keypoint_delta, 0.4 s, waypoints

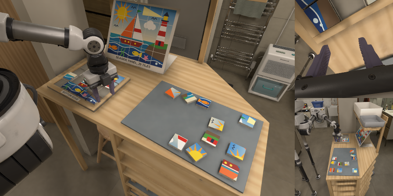R -168 481 517, 0 100 0, 75 0 66, 54. Base. Camera 539, 0 69 72, 100 1 0

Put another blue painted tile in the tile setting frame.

R632496434487501524516500475
